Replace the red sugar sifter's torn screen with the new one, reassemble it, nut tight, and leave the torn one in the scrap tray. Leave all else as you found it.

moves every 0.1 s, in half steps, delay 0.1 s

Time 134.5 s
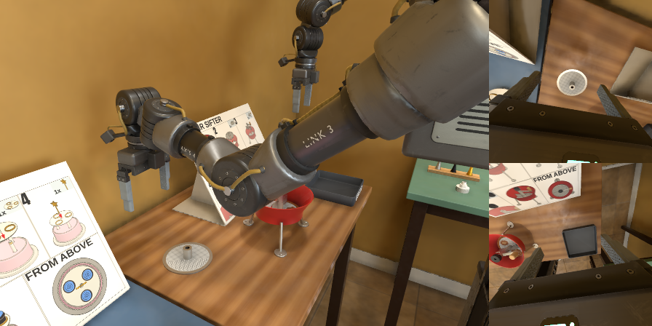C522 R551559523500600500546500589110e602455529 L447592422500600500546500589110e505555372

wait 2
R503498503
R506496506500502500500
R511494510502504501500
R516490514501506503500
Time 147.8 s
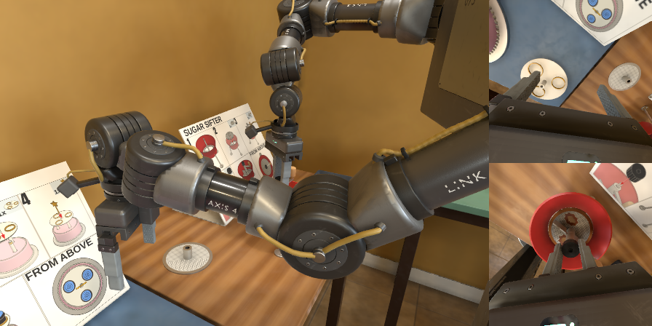C522 R527592447500600500454500589030e538491497 L456591364500600500517500599110e526554338

R502498501500392500500e497490497 L496490450
R502498501500394500500 L497490454
R502498501500394500500 L497492461
R500500500500500500500e498500499 L500500500
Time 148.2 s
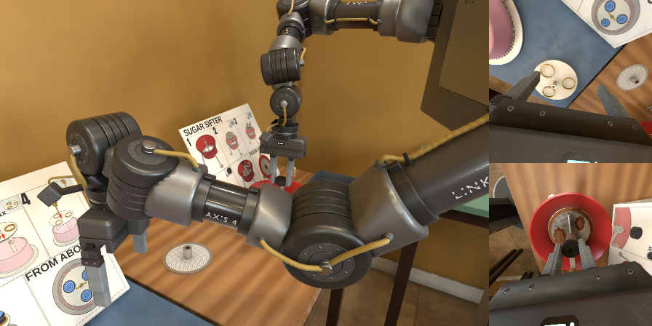C522 R528592447500600500405500530030e538490497 L455589354500600500517500599110e526555335

hold
hold
hold
hold
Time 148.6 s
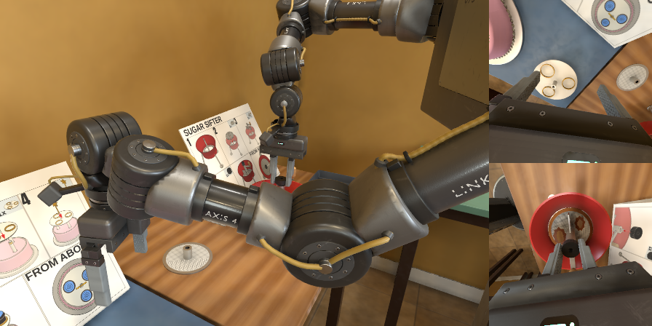C522 R528592447500600500408500539030e537489497 L455589355500600500517500599110e526555335

R500500500500494500500 L500500500500492500500
R502500501500458500500 L500500500500454500500
R501500503500418500500 L500500500500414500500
R501498503500398500500 L500500500500394500500
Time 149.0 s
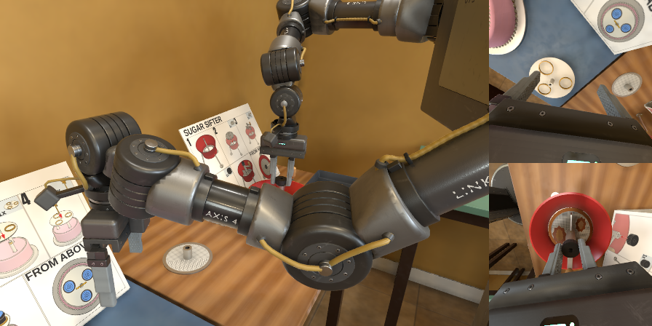C522 R528592447500600500402500519030e538489497 L455589355500600500494500600110e526555335

R501498503500396500500e496488494 L502498501500398500500
R499498502500396500500 L502498501500434500500
R499498502500396500500
R499498502500394500500
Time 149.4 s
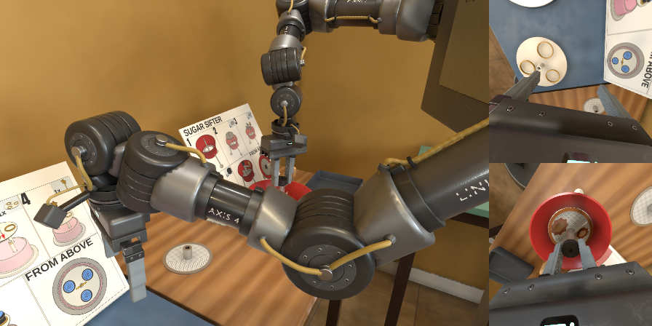C522 R528592447500600500416500446030e537488496 L456589355500600500439500579110e526556332

R499498502500394500500
R499498502500394500500e506506508
R499498502500396500500
R499498502500396500500
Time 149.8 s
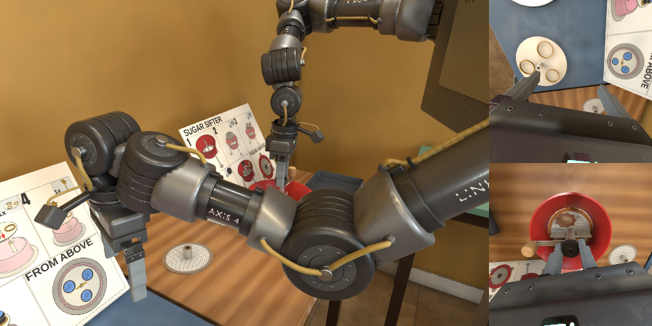C522 R528592447500600500477500403030e537488496 L456589355500600500439500580110e526556332

R499496502500394500500
R499496502500396500500e498490495
R497496501500396500500
R498496499500396500500
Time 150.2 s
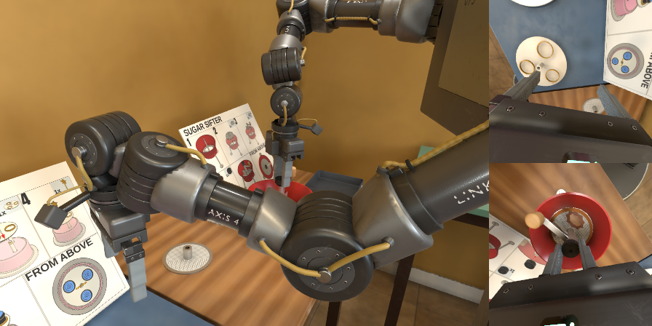C522 R528592447500600500551500414030e537488496 L456589355500600500440500580110e526557332

R498496499499396502500e502508505
R498496499499396502500
R498496499500394500500
R498496499500396500500
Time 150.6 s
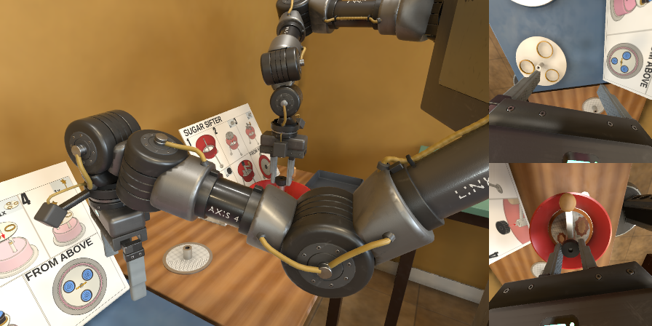C522 R528592447500600500596500474030e537488497 L456589355500600500440500580110e526555332

R500494500500396500500
R500494500499396502500e499486497
R500494500500394500500
R500494500500396500500
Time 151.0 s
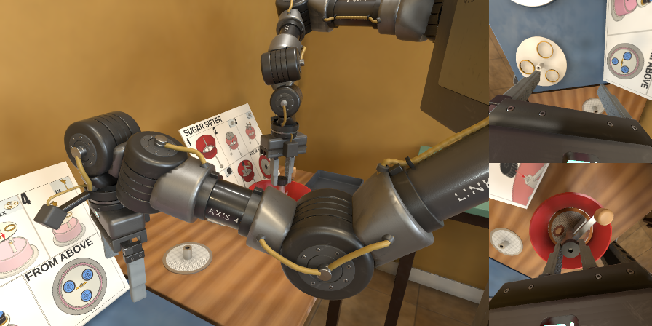C522 R527592447500600500587500549030e537487496 L455589355500600500440500580110e526556332

R500494500500404500500
R500494500500438500500
hold
R500494500500496500500
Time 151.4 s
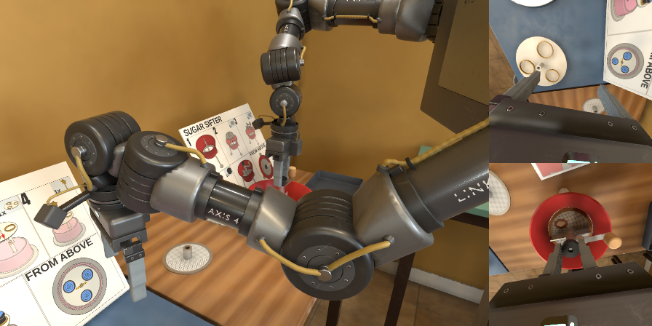C522 R527592447500600500549500587030e537486495 L455589355500600500440500580110e526556332

hold
hold
R500500500
hold
hold
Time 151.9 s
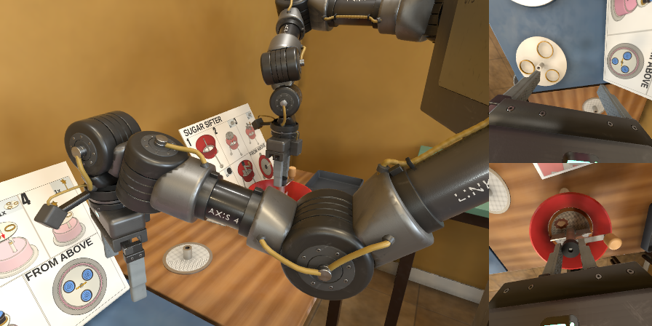C522 R527592447500600500548500588030e537486495 L456589355500600500440500580110e526556332

hold
R500496500500504500511
R500494500500514500500
R502496501500550500500
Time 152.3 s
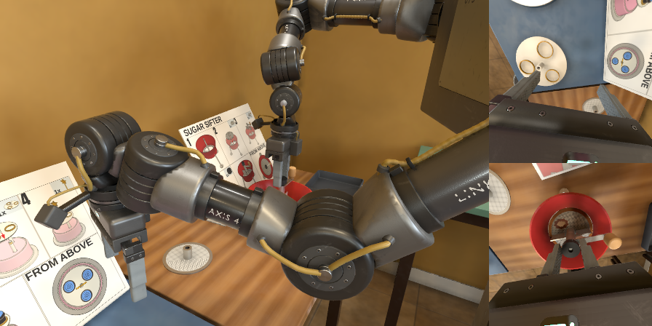C522 R527591447500600500550500587040e537486495 L456589355500600500440500580110e526556332

R503500499500588500500
R503500499500608500500
R500500500500612500500e503504503 Le500500500
R500500500500612500500
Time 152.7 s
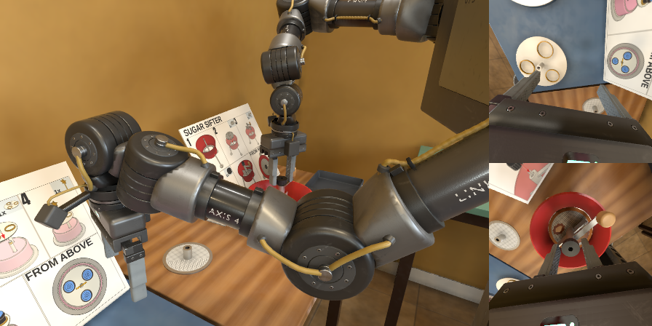C522 R528591447500600500592500539041e537488496 L456589355500600500440500580110e526556332

R500500500500612500500
R500500500500610500500
R500500500500610500500e501506503
R500500500500612500500
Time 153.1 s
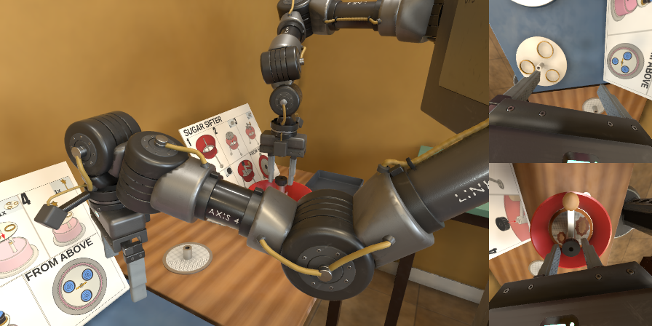C522 R527591447500600500591500459041e538489498 L456589355500600500440500580110e526556332

R501500498500612500500
R501500498500612500500e501506503
R500500500500612500500
R500500500500610500500
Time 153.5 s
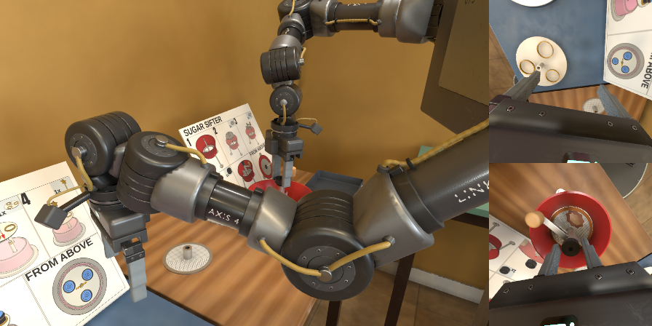C522 R527591447500600500532500405041e539491498 L456589355500600500440500580110e526556332

R502500501500612500500
R502500501500612500500e502506501
R500500500500614500500 L500500500
R500500500501614498500
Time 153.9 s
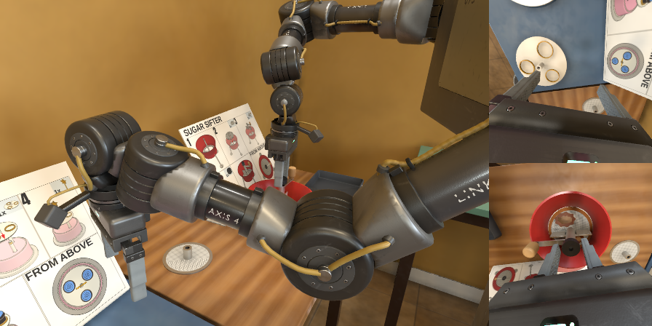C522 R528591447500600500452499412041e539493499 L456589355500600500440500580110e526556332

R500500500501610498500e500504500
R501500498500612500500
R501500498500612500500
R500500500500610500500e502508501
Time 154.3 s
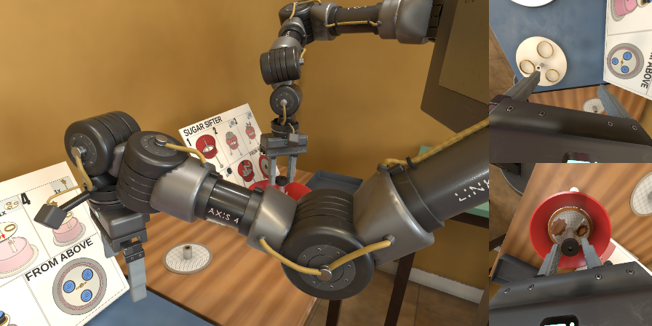C522 R528592447500600500403500477041e540494499 L455589355500600500440500580110e526556332

R500500500500610500500
R500500500500610500500
R500500500501604498460e500504500
R500500500501564498500
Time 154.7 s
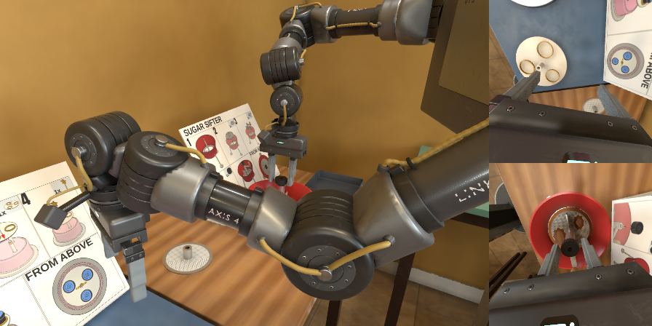C522 R528592447500600500416500554041e541496500 L456589355500600500440500580110e526556332

R501500498500512500500
R500500500500458500500
R500500500500416500500
R500498500499394502500e497488497
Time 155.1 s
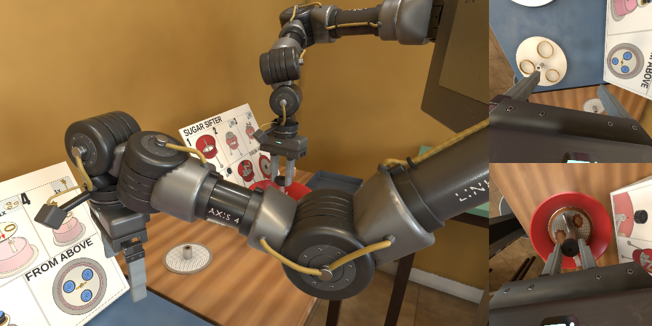C522 R528592447501600500414501551031e540496500 L456589355500600500440500580110e526556332

R500498500499390502500
R500498500500388500500
R500498500500386500500
R500498500499386502500e499490497 Le500498500
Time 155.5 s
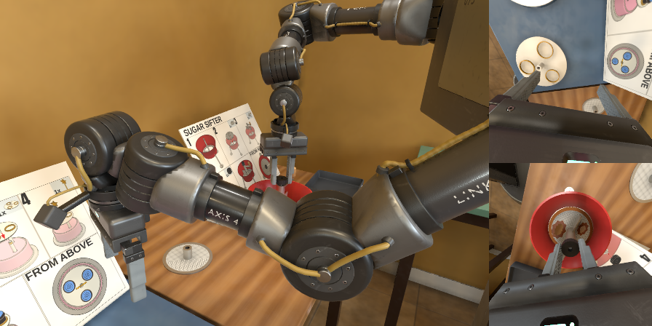C522 R528592447501600500404501473031e540494499 L455589355500600500440500580110e526556332

R500498500499386502500
R500498500500390500500
R500498500500388500500e498490499 Le501500498
R500498500497386501500
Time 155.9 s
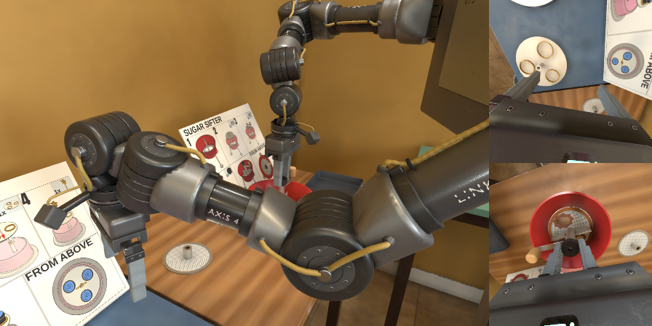C522 R528591447501600500455501411031e539493498 L455589355500600500440500580110e526556332

R500496500500388500500
R500496500500388500500e498488499
R500496500498388499500
R500496500498386499500
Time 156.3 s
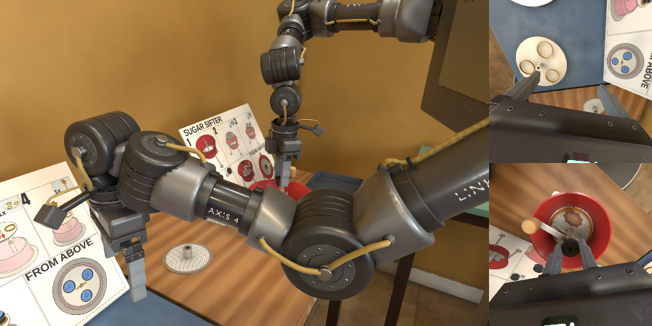C522 R528591447500600500536500407031e538491498 L455589355500600500440500580110e526556332

R500496500498388499500e498488499
R500496500498388499500
R500496500498388499500
R500496500500388500500e497488497
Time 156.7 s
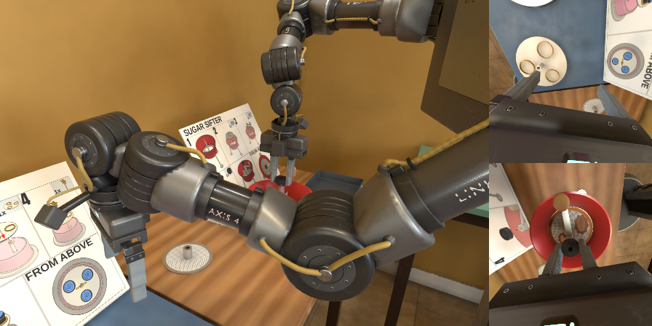C522 R528591447500600500593500464031e538490497 L455589355500600500440500580110e526556332

R500496500500388500500
R500494500500386500500
R500494500500386500500
R500494500500388500500e498486495
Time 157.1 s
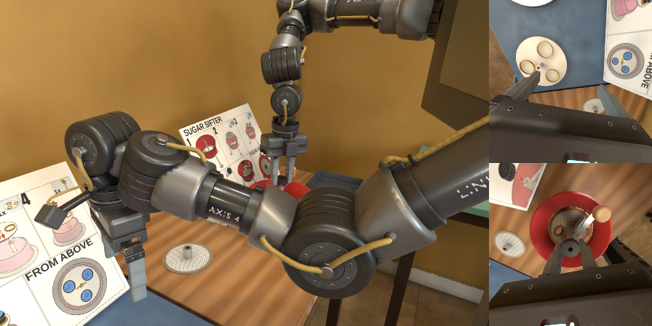C522 R528591447500600500590500544031e538488497 L456589355500600500440500580110e527555332

R500494500500396500500
R500494500500434500500
R500494500500474500500
hold
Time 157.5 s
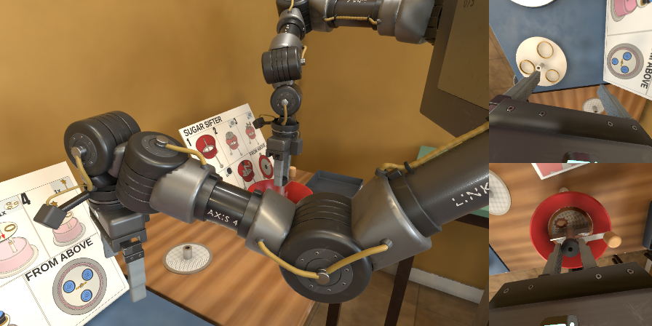C522 R528591447500600500549500587031e537487496 L455589355500600500440500580110e526557332

hold
R500500500500500500500
hold
hold
hold
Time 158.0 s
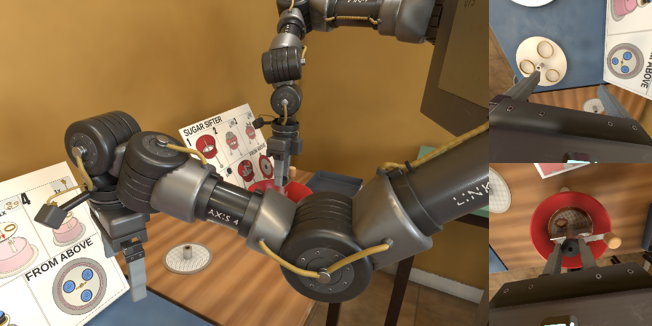C522 R528591447500600500548501588031e537487496 L456589355500600500440500580110e526557332

R500496500500504500510
R500494500500514500500
R500494500500550500500
R500496500500590500500
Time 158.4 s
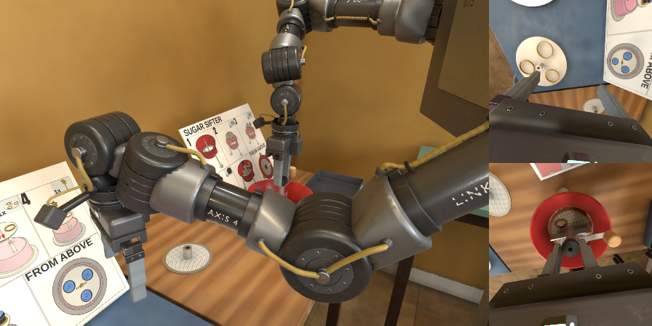C522 R527591447500600500555500583040e537487496 L455589355500600500440500580110e526557332

R502500501501608498500
R502502501501612498500e500504500 Le498500499
R500500500500610500500
R500500500500612500500
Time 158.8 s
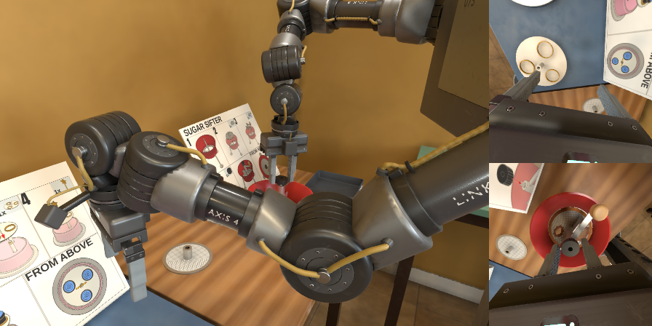C522 R528591447500600500598500520041e538488497 L456589355500600500439500580110e526557332

R500500500500612500500
R500500500500612500500e500506500
R501500498500612500500
R501502498500612500500
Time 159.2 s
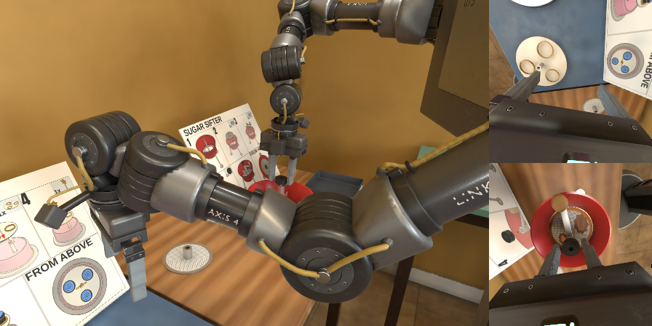C522 R527591447500600500581500442041e538490498 L456589355500600500440500580110e526557332

R500502500500612500500
R500500500500612500500e499502502
R502500501500612500500
R502500501501612498500
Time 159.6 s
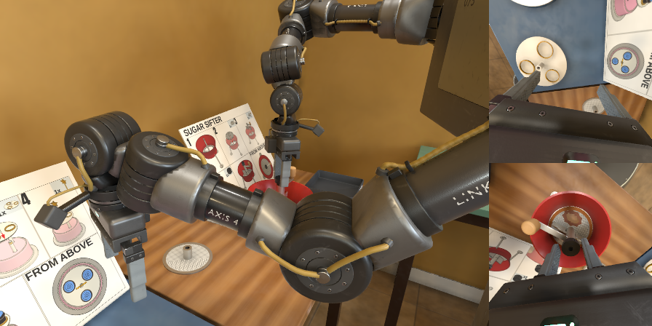C522 R528591447500600500512500401041e539491499 L456589355500600500440500580110e526557332

R500500500501612498500
R500500500500612500500e501504503
R500500500500612500500
R500500500500612500500
